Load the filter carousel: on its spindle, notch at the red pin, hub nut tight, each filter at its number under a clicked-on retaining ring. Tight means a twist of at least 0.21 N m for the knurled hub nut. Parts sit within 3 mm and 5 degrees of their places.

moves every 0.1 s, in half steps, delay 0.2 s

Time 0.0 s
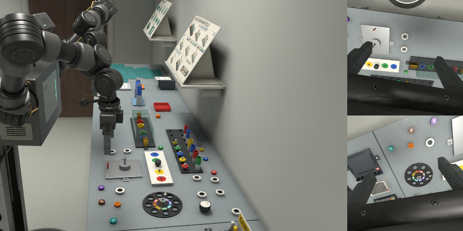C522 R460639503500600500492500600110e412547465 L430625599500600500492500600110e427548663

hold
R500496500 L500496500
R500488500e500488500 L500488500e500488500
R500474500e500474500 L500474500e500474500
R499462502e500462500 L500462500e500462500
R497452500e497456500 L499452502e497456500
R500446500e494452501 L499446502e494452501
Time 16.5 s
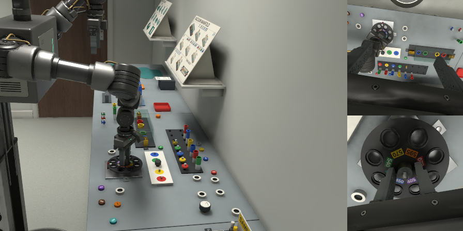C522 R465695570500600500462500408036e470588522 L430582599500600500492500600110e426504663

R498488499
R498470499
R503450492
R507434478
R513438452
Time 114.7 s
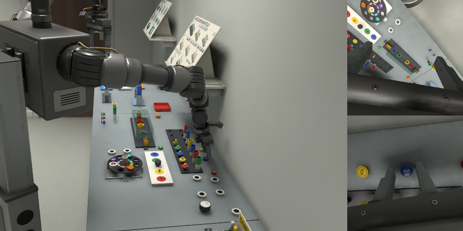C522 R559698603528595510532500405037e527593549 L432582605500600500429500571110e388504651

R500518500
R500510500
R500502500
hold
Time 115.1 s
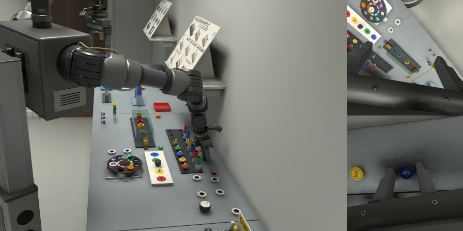C522 R558702603528596510532500405037e526597550 L432582605500600500429500571110e388504651

R500498500500500500484
hold
hold
hold
R500500500
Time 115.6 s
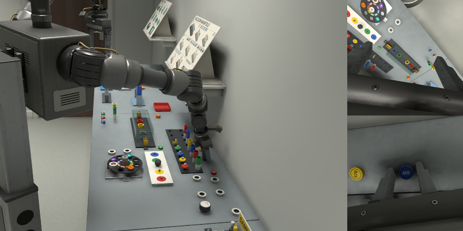C522 R558702603528596510532500405037e526597550 L432582605500600500429500571110e388504651

hold
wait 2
R500480500
R498454499
R496422499501496498500
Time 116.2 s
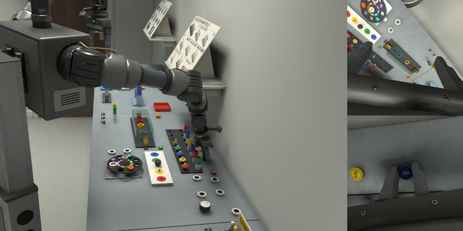C522 R558701603528596509532500405024e526596550 L432582605500600500429500571110e388504651

R484408495500490500500
R457410491500488500500
R429428485500488500500e519438471
R405458480500490500500e510456483
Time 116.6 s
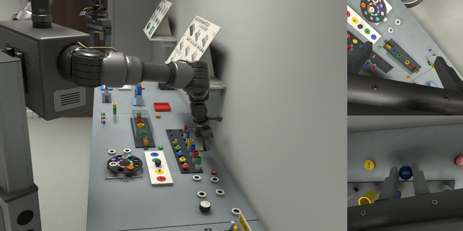C522 R555685602528595512537501407024e531583544 L432582605500600500429500571110e388504651

R395482477499490502500e506482489
R388498477499490502500e499498502
R388502477499488502500e497498510
R388504477499488502500
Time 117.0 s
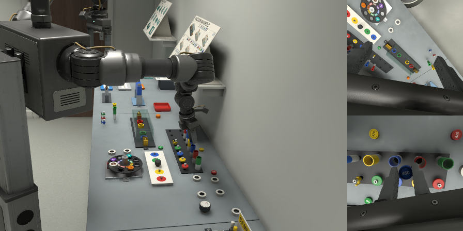C522 R534679598527595514543501410024e533578541 L432582605500600500429500571110e388504651

R388500477499488502500
R388502477500490500500
R391502476500490500500
R389502475500488500500
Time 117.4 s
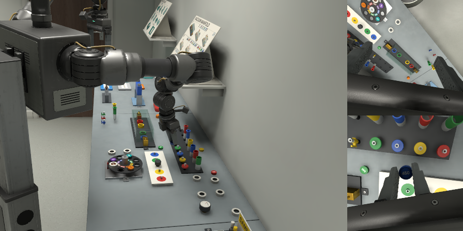C522 R515679594526595515550501413024e531578545 L432582605500600500429500571110e388504651

R389500478497488500500e453508577
R389500478497488500500e442504589
R389500478500490500500e423490605
R388502477500490500500e408492611
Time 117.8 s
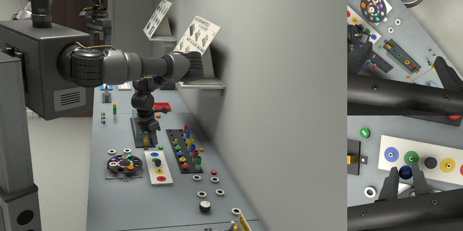C522 R490679589525595517558500418024e522581561 L432582605500600500429500571110e388504651

R391506476500490500500e383490615
R398520477497490500500e380510598
R410534481498490499500
R441546486500494500500
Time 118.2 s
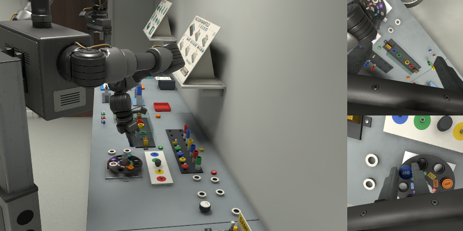C522 R467681584523595520564500423024e500580584 L432582605500600500429500571110e388504651

R470546493
R492530497
hold
hold
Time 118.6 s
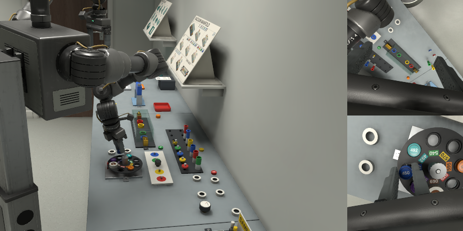C522 R459689582523595520566500424024e490588588 L432582605500600500429500571110e388504651

hold
hold
R500500500
R501502498
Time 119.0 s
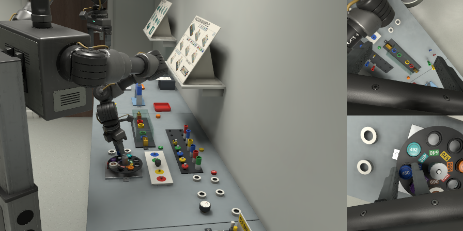C522 R459689582523595520566500425024e490590588 L432582605500600500429500571110e388504651

R501510498
R501518498
R501520498
R500516500
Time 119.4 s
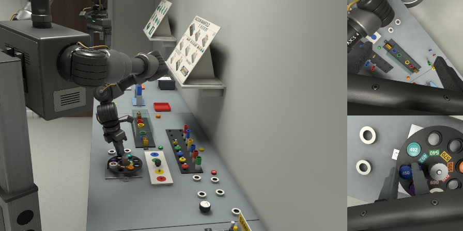C522 R459691582523595520566500425024e490591588 L432582605500600500429500571110e388504651

R500510500
R498508499
hold
R500502500
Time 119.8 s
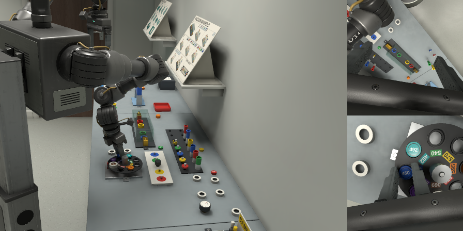C522 R459693582523595520566500425024e491594587 L432582605500600500429500571110e388504651

hold
hold
R500502500500500500507
hold
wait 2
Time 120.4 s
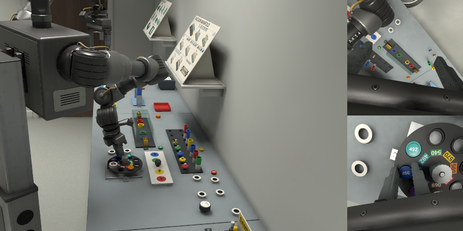C522 R459694582523595520566500425028e491594587 L432582605500600500429500571110e388504651

R500488500
R502466501
R518462516499504502500
R548478546496512505500
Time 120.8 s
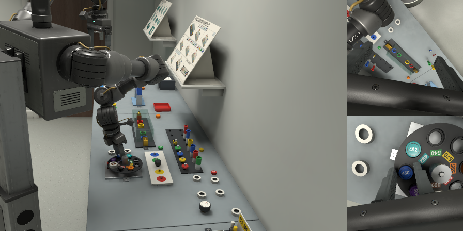C522 R459693582523595520566500425031e491594587 L432582605500600500429500571110e388504651

R575498570495520506507e589464444
R586506579494522508500
R586508579497522508500
R583508579497522508500
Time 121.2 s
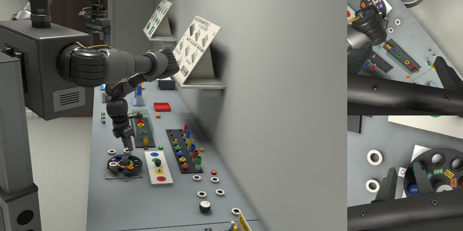C522 R472689594521597514557500418038e505585579 L432582605500600500429500571110e388504651

R580508577497522508500
R578508575497522508500e515494486
R580512577497522508500
R580518577497522508500e494524501
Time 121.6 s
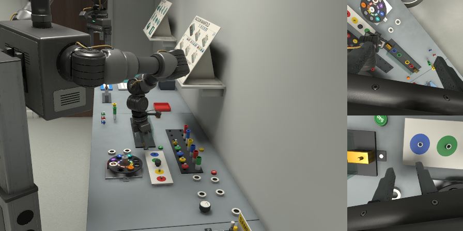C522 R487691608518598509545500410038e511584573 L432582605500600500429500571110e388504651

R568524566498518506500e491542498
R547530544
R525526523
R508514509
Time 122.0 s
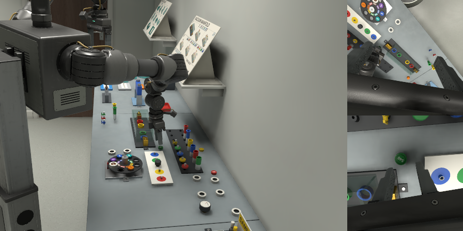C522 R502695622514599505532500405038e511588573 L432582605500600500429500571110e388504651

hold
hold
hold
hold
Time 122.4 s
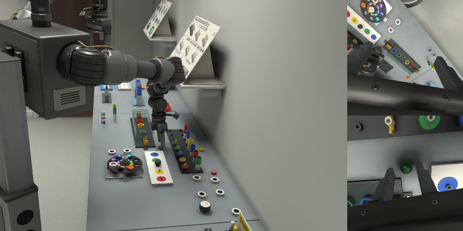C522 R504697624514599505532500405038e509591574 L432582605500600500429500571110e389504651

hold
R500514500
R500528500
R498530499
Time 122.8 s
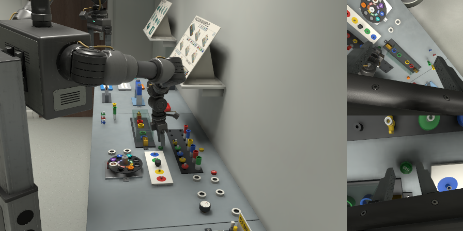C522 R504698624515599505532500405038e509591574 L432582605500600500429500571110e389504651

R499520502
R499508502
hold
hold
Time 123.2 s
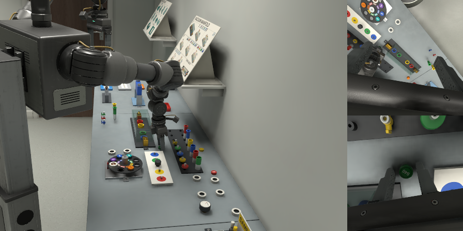C522 R504703624515599505532500405038e507596575 L432582605500600500429500571110e389504651

R500500500500500500483
hold
hold
hold
hold
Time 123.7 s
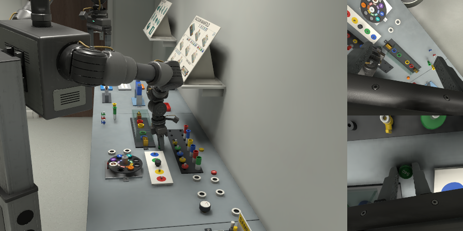C522 R504703624515599505532500405024e507596575 L432582605500600500429500571110e389504651

hold
R496480492
R490458483
R477444458500504500500
R461448429500508500500
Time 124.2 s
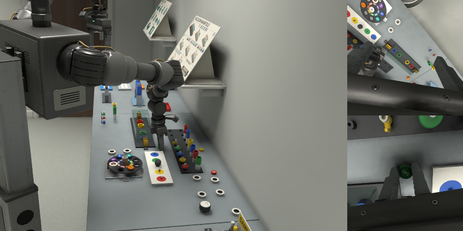C522 R503699623515599505532500405024e509593573 L432582605500600500429500571110e389504651

R449462408500508500500e539474464
R446478398500510500500e531486468
R443490396499510502500e525494473
R441496394499510502500
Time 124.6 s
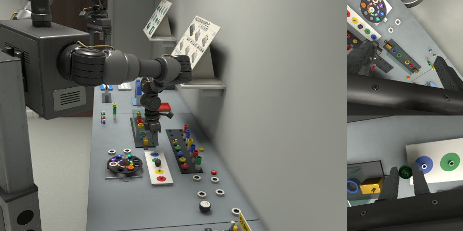C522 R494691606515599505527501404024e517587566 L432582605500600500429500571110e388504651

R443498396499508502500
R445498400499508502500
R455498419
R467498443
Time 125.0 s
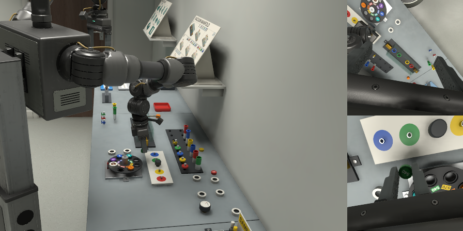C522 R482690585515599504521501402024e520589563 L432582605500600500429500571110e388504651

R481500469
hold
hold
hold
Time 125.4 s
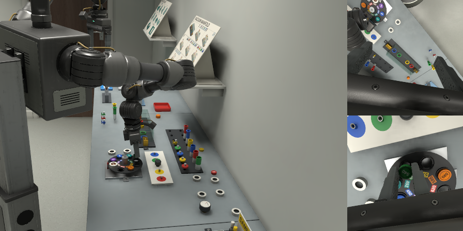C522 R478690577515599504520501402024e519591563 L432582605500600500429500571110e388504651

hold
R500508500
R502518501
R503522500
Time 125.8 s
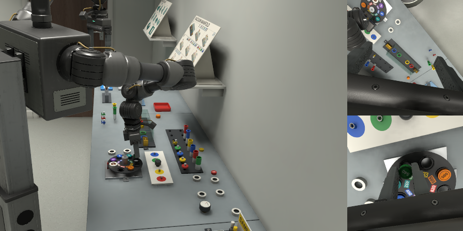C522 R478690577515599504520501402024e519591563 L432582605500600500429500571110e388504651

R502516501500502500500
R498512499
R498508499
hold
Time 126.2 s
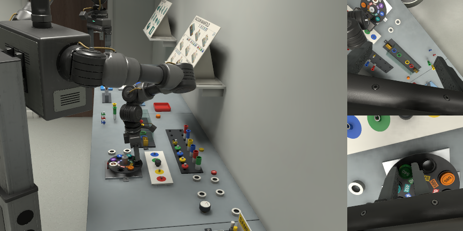C522 R478694578515599503519500402024e519594562 L432582605500600500429500571110e388504651

hold
hold
R500502500500500500508
hold
hold
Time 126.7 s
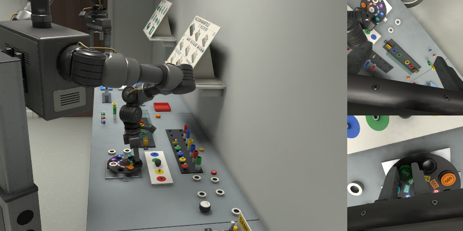C522 R478694577514599503519501402024e519595562 L432582605500600500429500571110e388504651

hold
R503492502500498500500
R508482506500496500500
R524472515500490500500
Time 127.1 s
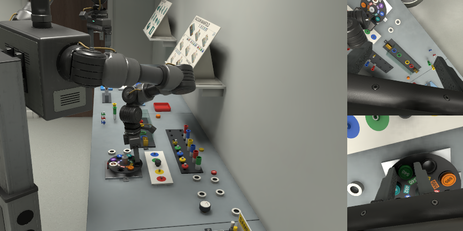C522 R478694577514599503519500402032e519595562 L432582605500600500429500571110e388504651

R544466525501480498500e523450482
R565462540501472496506e525446476
R578462553503468490500e521450478
R582466561505468486500e518460479
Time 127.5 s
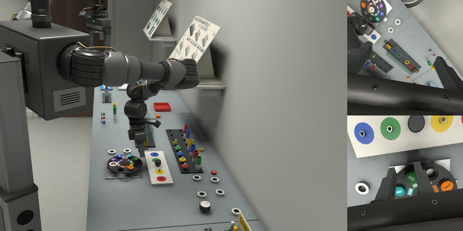C522 R486688582515599506532500405032e523586559 L432582605500600500429500571110e388504651

R584470565507468483500e513468482
R588474565510468483500e519472474
R592478558511466486500e523474462
R598480550507466490500
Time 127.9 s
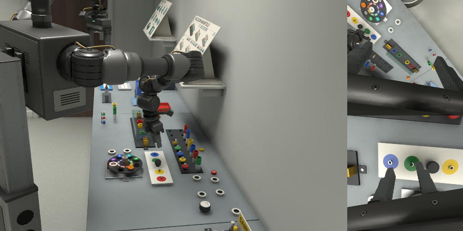C522 R501682594522597513550500413038e525580556 L432582605500600500429500571110e388504651

R599484544504468495500
R602488541502468497500
R600488539503466500500
R597496540503464500500
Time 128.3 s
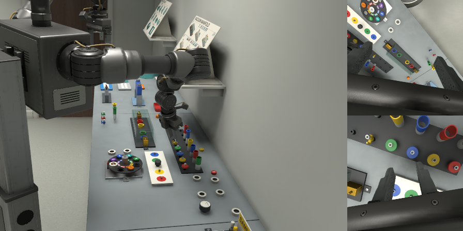C522 R524678605523594523570500429038e531575546 L432582605500600500429500571110e389504652

R597504544504464498500
R592518548505464496500e500536500
R588530553506464495500e492544514
R570546554509464494500
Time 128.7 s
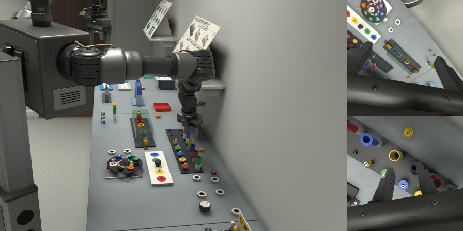C522 R544679614518594530586500449038e532578542 L432582605500600500429500571110e388504651

R551558555512464494500
R525568543511466496500
R505560531508474496500
R493546520504482498500
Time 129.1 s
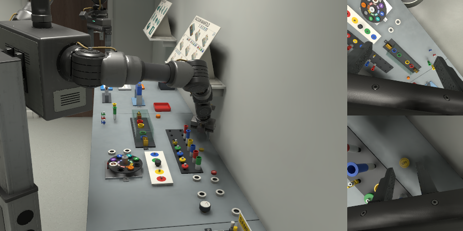C522 R555688623513591539595500469038e530586547 L432582605500600500429500571110e388504651

R489530512503490500500e487536508
R492516504503494500500e496522499
Re501512496
R497502500500500500500
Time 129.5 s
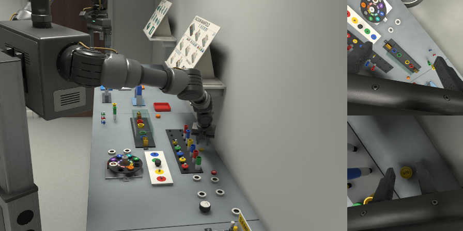C522 R554696627509590543598500480038e525597551 L432582605500600500429500571110e388504651

hold
hold
R498514499
R498528499
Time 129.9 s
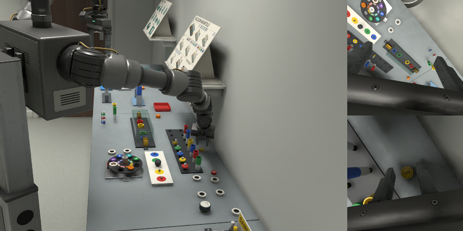C522 R554697627509590543598500480038e525597550 L432582605500600500429500571110e388504651

R498532499
R500520500
R500510500
hold
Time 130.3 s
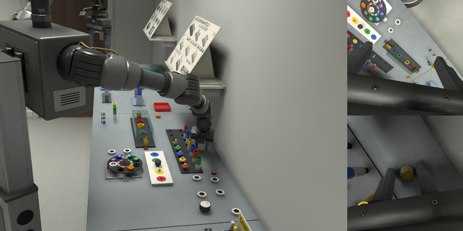C522 R554702627509590543598500480038e523602552 L432582605500600500429500571110e388504651

hold
R500498500500500500484
hold
R500500500
hold
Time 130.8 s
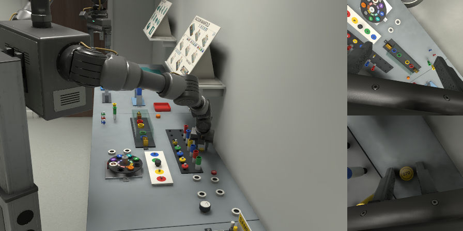C522 R554702627509590543598500480038e523602552 L432582605500600500429500571110e388504651

hold
hold
R500482500500500500497
R498458499
R498426499500494500500
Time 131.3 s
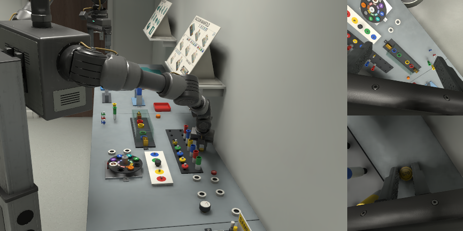C522 R554701627509590543598500480024e523601552 L432582605500600500429500571110e388504651

R489410492500488500500
R471410479500486500500
R450424460500484500500
R430452446500484500500
